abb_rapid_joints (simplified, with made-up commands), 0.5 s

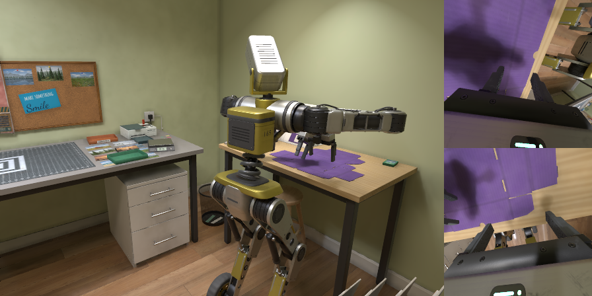R joints 88 43 -92 136 77 -91 100, 322 -129 108, 17 -3 -98, -13 -99 1, 110. L joints 75 11 -85 72 98 -104 -34, 400 28 55, -45 6 -89, -88 11 45, 57. Torso joints 356. Base. Camera -928 -712 531, 67 68 -29, 71 -70 1
T_ROB_R: MoveAbsJ [88.3,43.1,-92.4,136.0,76.8,-90.6,100.4], v10, fine, tool0;
T_ROB_R: g_MoveTo 110.0;
T_ROB_L: MoveAbsJ [75.4,10.8,-84.7,72.2,97.6,-103.6,-34.2], v10, fine, tool0;
T_ROB_L: g_MoveTo 57.0;
Set_torso [356.0];
Set_base [0.0,0.0,0.0];

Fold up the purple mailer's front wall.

T_ROB_L: MoveAbsJ [75.4,10.9,-84.7,72.3,97.6,-103.6,-34.1], v10, fine, tool0;
T_ROB_L: g_MoveTo 49.0;
